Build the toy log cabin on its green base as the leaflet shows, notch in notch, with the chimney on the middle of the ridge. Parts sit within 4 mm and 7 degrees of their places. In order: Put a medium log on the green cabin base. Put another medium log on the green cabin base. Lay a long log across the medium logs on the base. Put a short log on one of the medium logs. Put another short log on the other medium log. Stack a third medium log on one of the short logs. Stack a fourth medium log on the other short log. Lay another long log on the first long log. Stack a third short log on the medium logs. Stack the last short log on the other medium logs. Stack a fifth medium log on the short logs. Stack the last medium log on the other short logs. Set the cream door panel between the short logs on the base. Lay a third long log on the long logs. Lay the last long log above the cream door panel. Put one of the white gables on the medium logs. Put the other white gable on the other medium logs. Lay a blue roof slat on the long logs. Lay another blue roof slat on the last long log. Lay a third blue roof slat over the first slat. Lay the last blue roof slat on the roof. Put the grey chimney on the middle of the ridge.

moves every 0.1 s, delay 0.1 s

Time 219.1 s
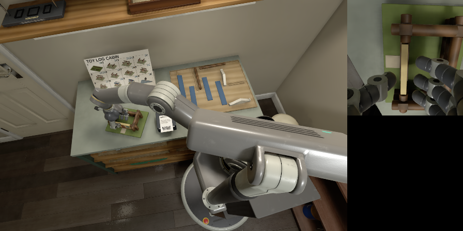C564 R397758370500600501524499597026t500474675i530524678m500524678r470524678e481646338

Ri500499500
R507495505
R517488513500499500500
R531486524500498500500
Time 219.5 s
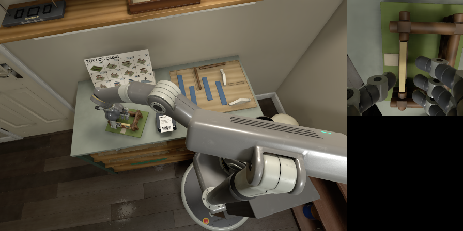C564 R399756371500600501524499597026t500474675i530523678m500524678r470524678e481645338

R545491533499497500500
R553496539499497500500
R555498540500497500500
R555499540500496500500
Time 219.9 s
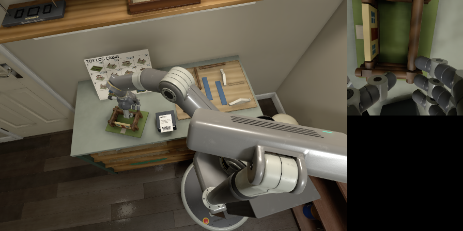C564 R420753387500600500520500598026t500474675i530523678m500524678r470524678e493635344

R554499540500496499500
R554500540500496499500
R554500540499495500500
R555499540499495500500
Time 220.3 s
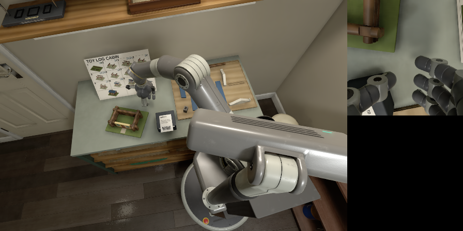C564 R443753405500600501513499599026t500474675i530523678m500524678r470524678e506630352

R555499540500496499500
R554500540500496499500
R554501540500495500500e530503519
R555501541500495500500
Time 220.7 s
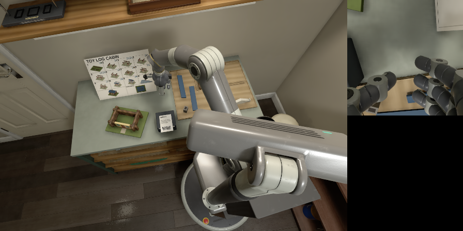C564 R468753424500600500506500600026t500474675i530523678m500524678r470524678e518628359

R555500540500495500500
R553499539500495500500
R554499540500495499500
R555500541500495499500
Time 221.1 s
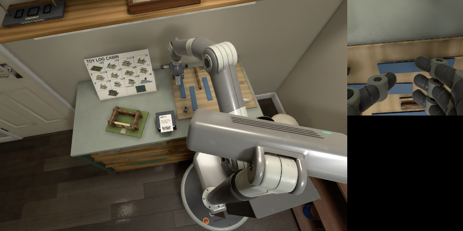C564 R492753442500600500497500600026t500474675i530523678m500524678r470524678e531631368

R554501541501496500500
R554501540501496500500
R555500540500496500500
R555500540500496500500
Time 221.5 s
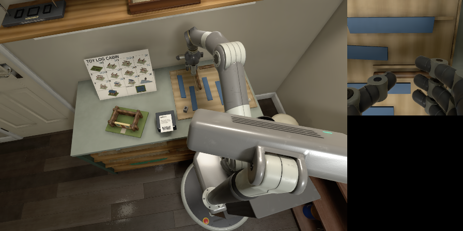C564 R516753461500600500490500600026t500474675i530523678m500524678r470524678e542638376

R555501540501496500500
R552504539501496500500
R549508537500496500500
R544516533500497499500
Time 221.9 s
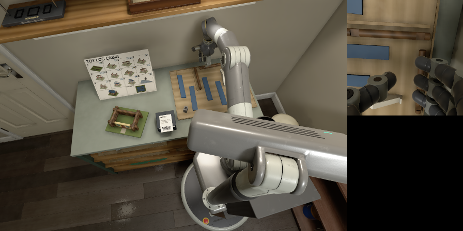C564 R540754479500600499484501599026t500474675i530523678m500524678r470524678e552652385

R536525526501498499500
R523529518
R510528509501499500500
R503521503
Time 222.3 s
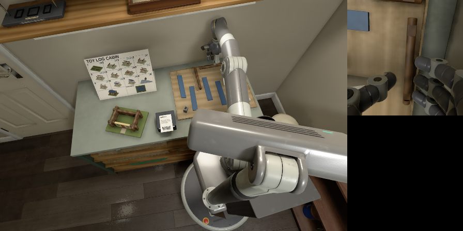C564 R553765489500600499481501598026t500474675i530523678m500524678r470524678e556674393

R500509501
hold
hold
hold
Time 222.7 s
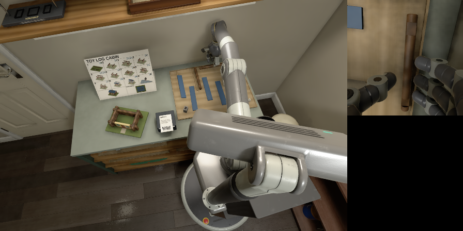C564 R553769489500600500480500598026t500474675i530523678m500524678r470524678e557678393

R500508501
R500515501500501500500
R500518501
R500515500
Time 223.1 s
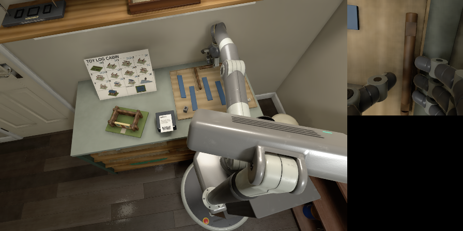C564 R553773490500600500481500598026t500474675i530523678m500524678r470524678e556681394

R500508497
R501502495
R502499493
R501499490
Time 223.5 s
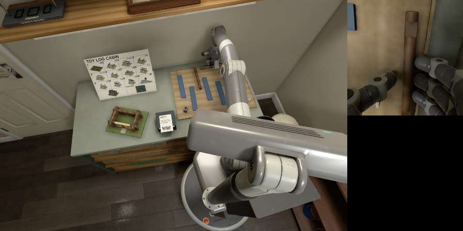C564 R554776488500600500481500598026t500474675i530523678m500524678r470524678e557681394

R501500490
R501500493
R500501498
R500502502
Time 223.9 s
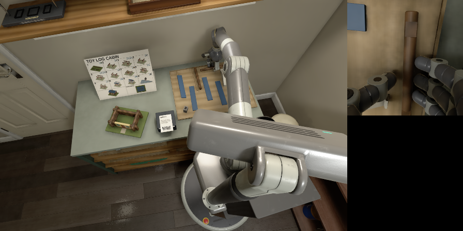C564 R554776485500600500481500598026t500474675i530523678m500524678r470524678e558673392

R500503503
R500504502
R500503501
hold
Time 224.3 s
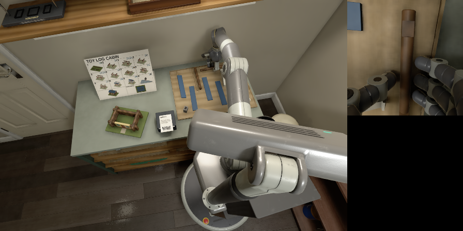C564 R554778486500600500481500598026t500474675i530523678m500524678r470524678e558676393

Ri500501500
Rt500504500i500495500m500495500r500495500
hold
Ri500495500r500495500
Rt500504501i500496500m500496500r500496500
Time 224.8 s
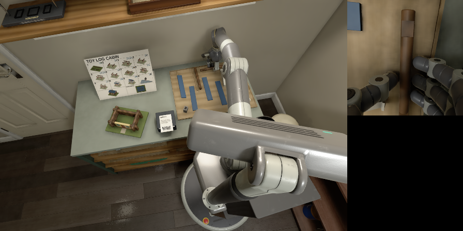C564 R554778486500600500481500598020t500477675i530519678m500520678r470520678e558676393

Rt500501500i500499500m500501500r500499500
Rt500502499i500498499m500499499r500499499
Rt500505498i500497499m500497499r500497499
Rt500508497i500495498m500495499r500495498
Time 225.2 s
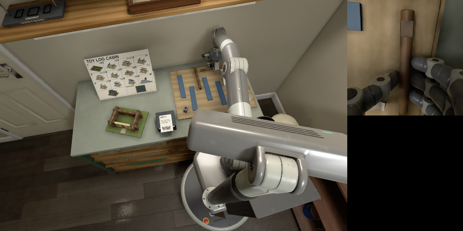C564 R554778486500600500481500598017t500479676i530518678m500519678r470519678e558676393

hold
Ri500495499
Rm500496499
hold
Rt500508498
R499491500
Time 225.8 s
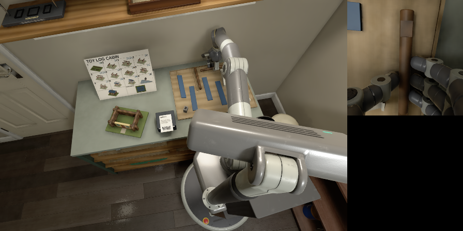C564 R554778486500600500481500598014t500480675i530516678m500517678r470517677e558676393

R499476500
R493460496500501500500e501471493
R483450489500502500500
R470452482500503500500
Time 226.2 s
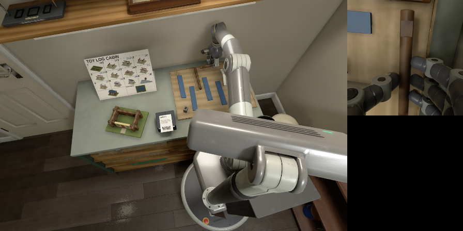C564 R552765485500600500482500598014t500480676i530517678m500517678r470517677e558669391

R457465474500504500500
R449480469499504500500
R446490467499504499500
R444496467499504500500
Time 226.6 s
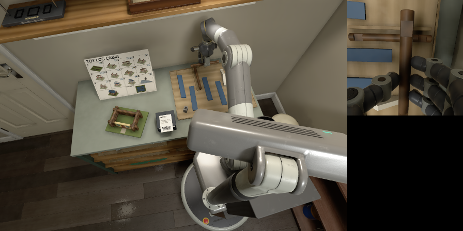C564 R532752473500600501488499599014t500480676i530517678m500517678r470517677e552648383

R444498466499504500500
R445499466499504500500
R444500466500505500500
R444500467500505500500
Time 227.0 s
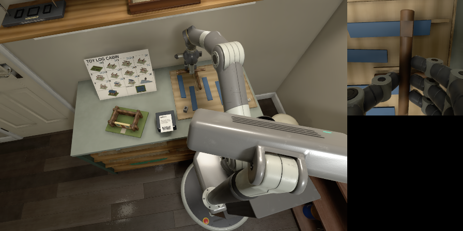C564 R511751459500600500494500600014t500480676i530517678m500517678r470517677e540638376

R444499467499505501500e477492488
R444500467499505501500e477494488
R445500467500505500500e475495487
R444500466500504500500
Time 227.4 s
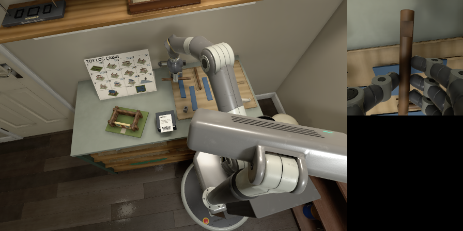C564 R483751442500600500503500600014t500480676i530517678m500517678r470517677e529633369

R444500466500504500500
R445500467499505500500
R445500467499505501500t500508497i500495498m500495498r500496499
R444500467500504501500
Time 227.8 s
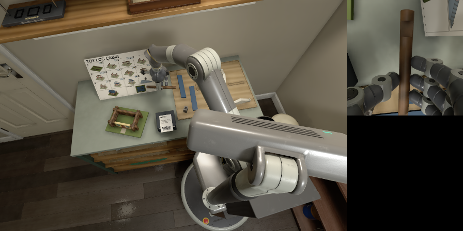C564 R458751426500600500511500599014t500480676i530517678m500517678r470517677e517633363

R444499466500504500500
R444499466500504500500
R445500467500504500500
R445501467500504501500
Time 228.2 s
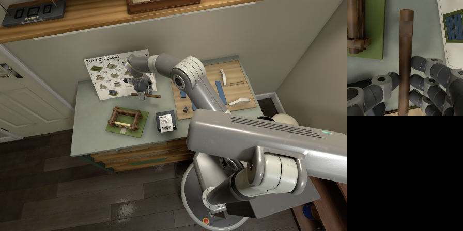C564 R433751410500600500517500599013t500480676i530516678m500517677r470518678e503636356

R445500467500504501500
R450501470500503500500
R456502474501502500500
R468506481
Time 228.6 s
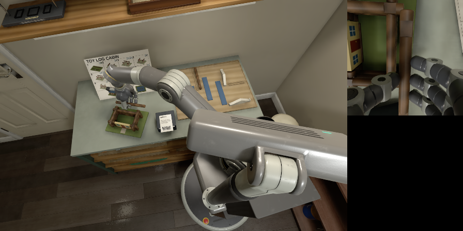C564 R410752396501600500522500597013t500480676i530516678m500517677r470518678e489645349

R483513489500500501500
R494513496
R499507500
hold
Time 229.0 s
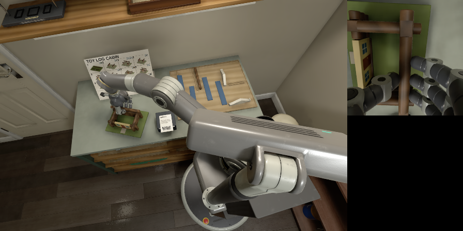C564 R403756392500600500523500597013t500480676i530516678m500517677r470518678e483651347

hold
hold
R501507501500501500500
R501514500e500507505
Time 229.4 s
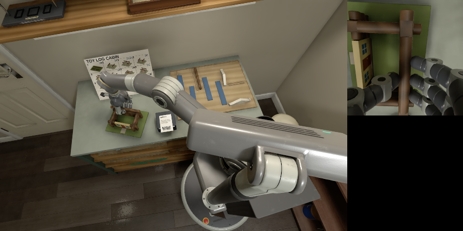C564 R403756392500600500523500597013t500480676i530516678m500517677r470518678e483651347

R500514500500501500500
R500508501
R500503500
hold
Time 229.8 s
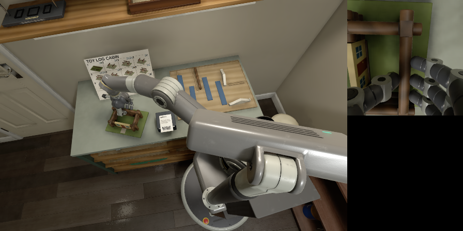C564 R403762392500600500524500597013t500480676i530516678m500517677r470518678e483654348

hold
Rt500504498i500498499m500497499r500498499
Rt500499500i500499500m500499500r500499500
Rt500498500i500501500m500502500r500502500
Rt500497500i500503500m500503500r500503500
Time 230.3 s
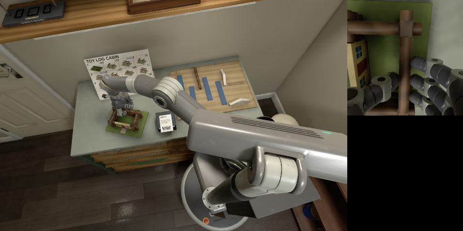C564 R403762392500600500524500597014t500479675i530517678m500517678r470518678e483654348

Rt500497500i500504500m500504500r500504500
Rt500495500i500507500m500505500r500505500
Rm500505500
Rr500503500
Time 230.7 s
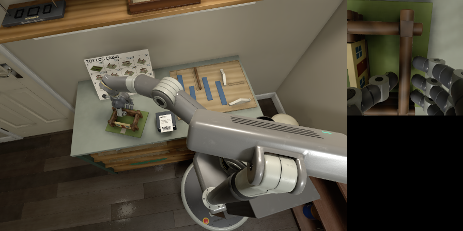C564 R403762392500600500524500597022t500476676i530521678m500521678r470522678e483654348

hold
hold
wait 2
R506487503500499500500t500502500i500499500r500499500
R514475508500496500500t500505499i500497500m500498500r500498500
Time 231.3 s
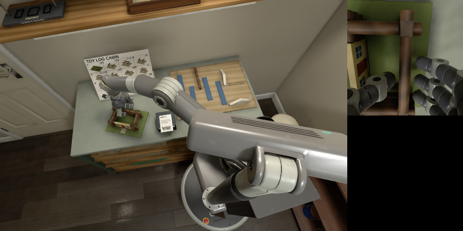C564 R403762392500600500524500597028t500473676i530525678m500524678r470525678e483654348

R531477518500490500500t500501500i500499500m500500501r500499500
R548488528500484500500t500504499i500497500m500498500r500498500
R556495534499480500500t500499500i500501500m500500501r500501500
R558498534499477500500t500499501m500499500
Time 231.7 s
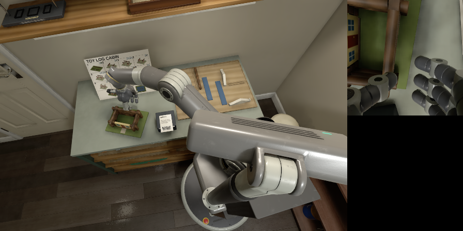C564 R416754400500600501510499600025t500476675i530523678m500524678r470523678e492643352

R557499533500475500500t500498501r500501500
R556499533500474500500
R557500534500472499500
R558500534500471499500
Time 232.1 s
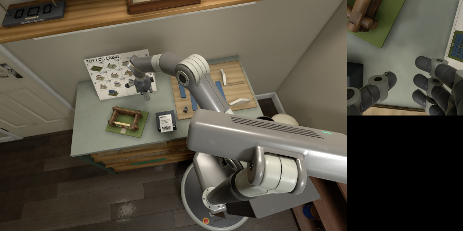C564 R441753415499600500472499596025t500475676i530524678m500523678r470524678e509636360

R557500533499471499500
R556500534500470500500e538500519
R556500534500470500500e538502518
R557500534500470499500e536504515
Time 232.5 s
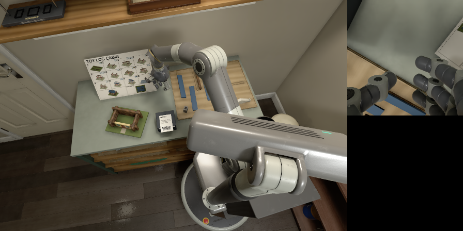C564 R466753431499600500432500573025t500474676i530524678m500523678r470524678e525634368

R557500534500471499500
R557500533500471500500
R557501534500472500500
R556502534500474500500
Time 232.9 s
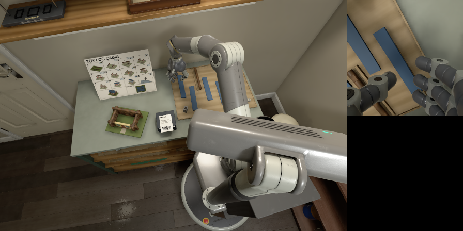C564 R492753447500600500406500535025t500474676i530524678m500523678r470524678e541637375

R555507533500476500500
R552512531500479500500
R543521525500483499500
R530528518501487499500
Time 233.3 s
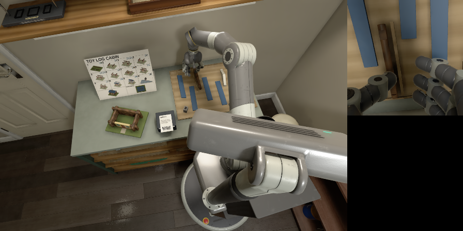C564 R516756462499600500400499498025t500474676i530524678m500523678r470524678e554644381

R515529509501492500500
R505523503501496500500
R501513500
hold
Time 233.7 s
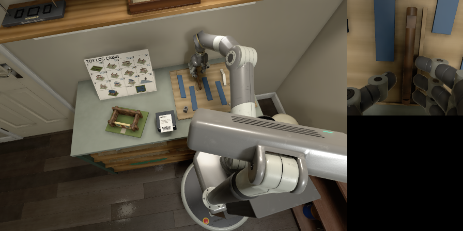C564 R525768467500600500401499484025t500474676i530524678m500523678r470524678e558653386

hold
hold
R499508500
R499515500500501500500
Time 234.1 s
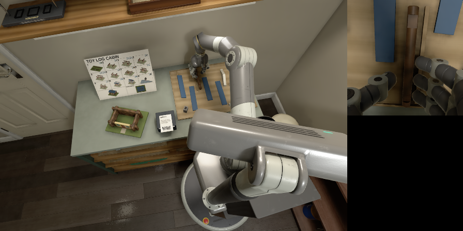C564 R525769467500600500401500484025t500474676i530524678m500523678r470524678e558653386

R499517500
R500514501500500500500
R502509500
R505503501
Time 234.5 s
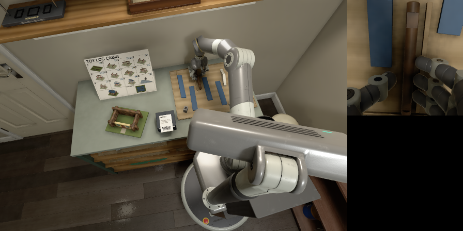C564 R525775467500600500401500485025t500474676i530524678m500523678r470524678e557658388

R508499501m500501500
R510499501
R509500501
R507500501
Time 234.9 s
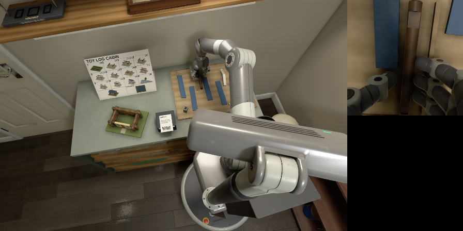C564 R528776468500600500401500485026t500474676i530524678m500523678r470524678e559658388

R502501501
R497502500
R496504499
R498504499
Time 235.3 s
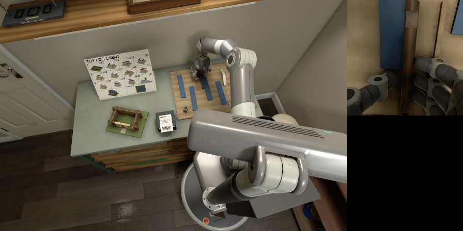C564 R529777468500600500401500485026t500474676i530524678m500524678r470524678e559658388

hold
R500501500
Rt500504500i500496500m500495500r500496500
Rt500505500i500495500
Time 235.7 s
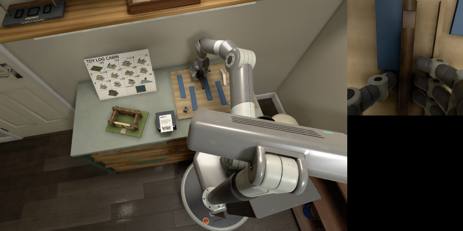C564 R528778468500600500401500485026t500475676i530524678m500524678r470524678e559659388

Rt500505500i500495500m500495500r500496500
Rt500505500i500495500m500496500r500496500
Rt500503499i500499500m500498500r500499500
Rt500506498i500497499m500497499r500498499
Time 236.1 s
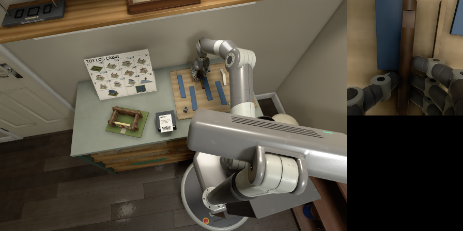C564 R528778468500600500401500485017t500479676i530519678m500519678r470519678e559659388

Rt500509496i500496498m500495498r500496499
R500500500
Rt500509497i500495498m500495498r500496499
hold
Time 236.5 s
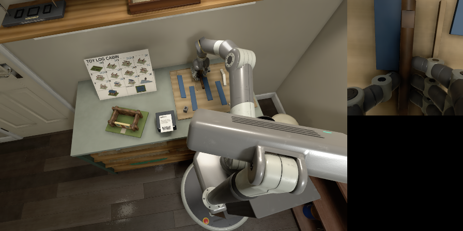C564 R528778468500600500401500485014t500481675i530518678m500518678r470518678e559659388

R500500500i500496499
hold
hold
R500484500
R497466498500499500500
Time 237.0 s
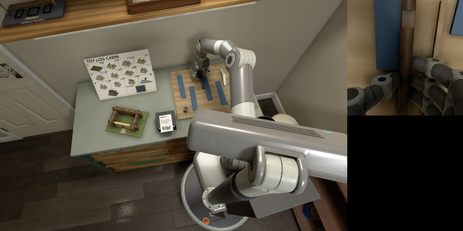C564 R528778468500600500401500485014t500481675i530518678m500518678r470518678e559659388

R489452492500495500500e500471487
R478450484500492500500e497468484
R465459475500490500500e490468483
R453472467499489499500e484473484
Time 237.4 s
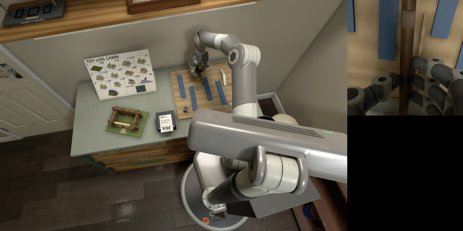C564 R523759464500600501402500478014t500481675i530518678m500518678r470518678e559646382

R447485464499488499500
R446494463499487500500
R446498462499487500500
R447499462500486500500
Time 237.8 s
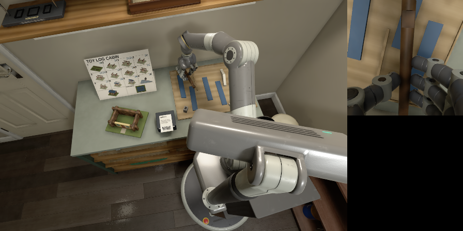C564 R501751448500600501408500460014t500481675i530518678m500518678r470518678e551636376

R446500462500485500500
R446500462499485501500
R447500462499486501500
R447499462500485500500
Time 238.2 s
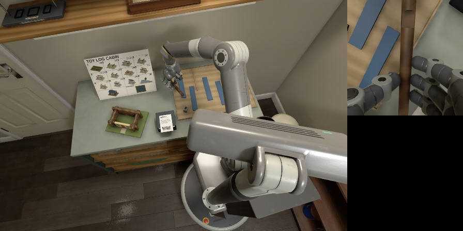C564 R477751431500600500419500441014t500481675i530518678m500518678r470518678e541633372

R446499462500485500500
R446500462500485500500e474506497
R447500463500485501500e473508497
R447500463500485501500e469508494
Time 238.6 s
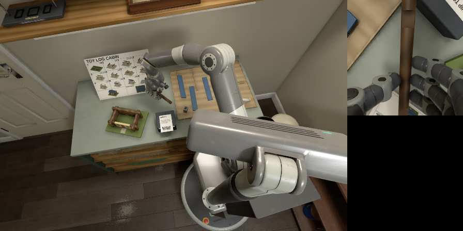C564 R453751413500600500435501424014t500481675i530518678m500518678r470518678e528634370

R446500462500486500500e466510493
R446500462500487500500
R447500462500487501500
R447500463500487501500
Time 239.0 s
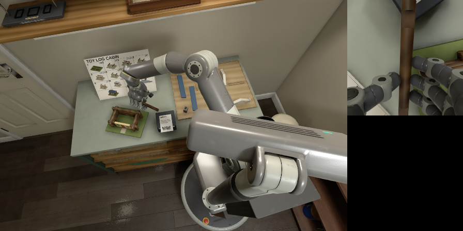C564 R430751396500600500453500412014t500481675i530518678m500518678r470518678e513639366

R447500462500489501500
R448501463500490500500
R454501468500491500500
R462503473500494501500
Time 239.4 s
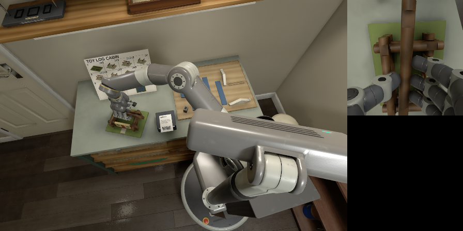C564 R406751378500600500470500405014t500481675i530518678m500518678r470518678e496647359

R477510484500497501500
R490515493
R497510499
hold
